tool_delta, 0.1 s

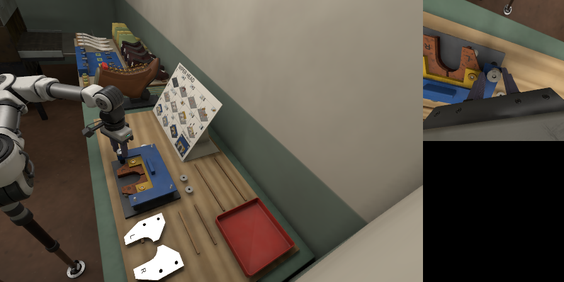R -266 561 538, 0 100 0, -87 0 50, 36. Base. Camera 649, 10 65 76, 99 -15 0

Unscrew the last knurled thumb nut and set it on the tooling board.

R500500500500500558500 B500500500
